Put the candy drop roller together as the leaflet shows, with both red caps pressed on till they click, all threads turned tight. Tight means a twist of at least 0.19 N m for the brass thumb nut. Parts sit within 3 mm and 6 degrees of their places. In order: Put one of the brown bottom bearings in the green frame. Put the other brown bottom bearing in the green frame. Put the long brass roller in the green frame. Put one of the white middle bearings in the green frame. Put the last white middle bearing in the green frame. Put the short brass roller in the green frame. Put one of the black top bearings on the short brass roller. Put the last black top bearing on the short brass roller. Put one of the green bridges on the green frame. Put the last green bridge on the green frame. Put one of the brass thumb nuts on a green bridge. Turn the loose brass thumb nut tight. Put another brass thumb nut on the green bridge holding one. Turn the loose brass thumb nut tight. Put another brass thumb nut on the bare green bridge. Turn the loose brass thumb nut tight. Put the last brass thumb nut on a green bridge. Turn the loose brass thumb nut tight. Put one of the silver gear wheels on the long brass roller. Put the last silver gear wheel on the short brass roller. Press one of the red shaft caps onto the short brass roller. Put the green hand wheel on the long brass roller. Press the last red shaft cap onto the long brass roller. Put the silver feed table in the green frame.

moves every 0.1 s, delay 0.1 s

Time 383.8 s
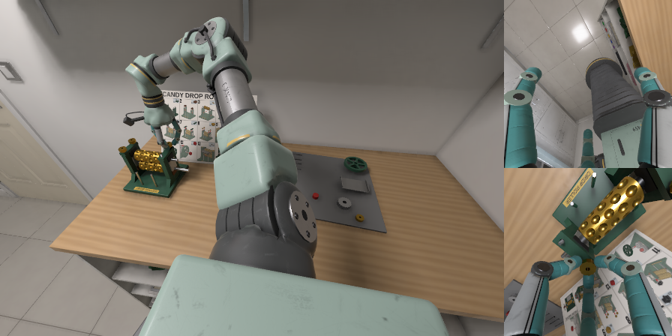C542 R423604398499600499502501600021t500481646i516509646m485510646e484523367 L394537245500600500517500598142t500582647i571459647m429459647e415497180 E420542

R501497498500578500500t500508497i490494495m510493495
R501497498500580500500t500510496i488494494m511492494
R501497498500580500500t500511495i486492493m513490493
R501497498500581500500t500513494i484491491m515489491
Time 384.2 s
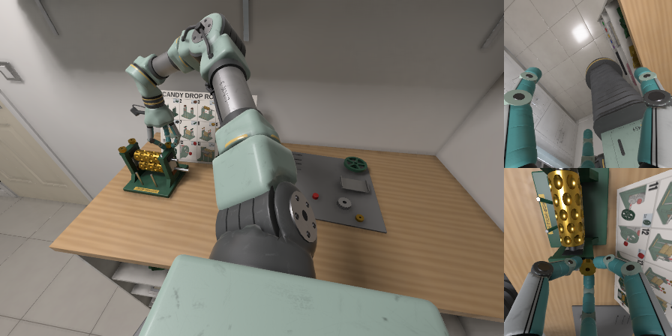C542 R423604398499600500577501564020t500482646i515509645m486510645e483522366 L394537245500600500518500598142t500582647i571459647m429459647e415497180 E420542

R501497499500580500500t500514493i483491490m515488490
R501497499500580500500
R501497499500580500500
R501497498500580499500e489497495
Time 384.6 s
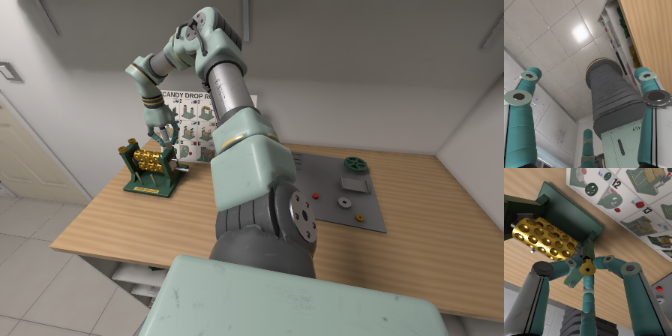C542 R423604398499600500598501481019t500482645i514509645m485510645e481519365 L394537245500600500518500598142t500582647i571459647m429459647e415497180 E420542

R501497498500581499500
R501497499500580499500
R501497499500580500500i485490491
R501497499500580500500
